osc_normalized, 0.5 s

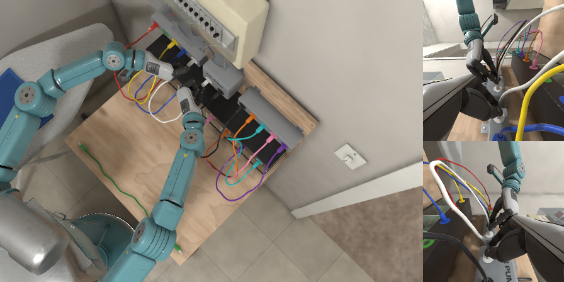R 773 22 269, 79 15 -60, 8 93 35, 0, tips 15 38 125, 17 53 126, 7 44 69. L 788 103 269, 79 -21 -58, -1 94 -35, 0, tips 15 -37 125, 16 -53 126, 7 -44 69. Base. Camera 466 -335 1486, 17 17 -97, 71 -71 0

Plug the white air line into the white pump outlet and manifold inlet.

[-0.021, -0.015, 0.015, 0.000, 0.000, 0.000, 0.83, -0.002, -0.108, 0.015, -0.020, 0.118, 0.011, 0.000, 0.000, 0.030, -0.020, 0.017, 0.015, 0.000, 0.000, 0.000, 0.82, -0.006, 0.103, 0.012, -0.022, -0.133, 0.023, 0.000, 0.000, 0.029, -0.002, 0.000, 0.000]
